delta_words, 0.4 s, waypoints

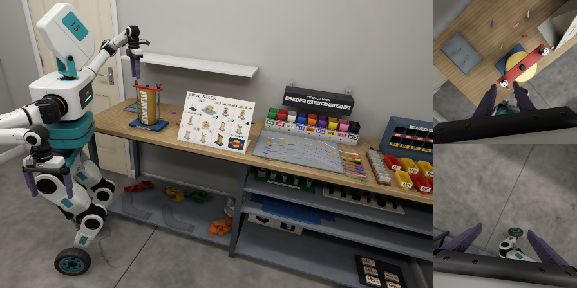R -601 713 847, 0 100 0, -100 0 1, 128. L -469 430 1665, 0 100 0, 65 0 -76, 46. Base. Camera 750, 3 46 89, 100 -7 0

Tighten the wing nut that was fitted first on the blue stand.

R right 0 L right 22 up 4 near 7 ccw 42 B500500500
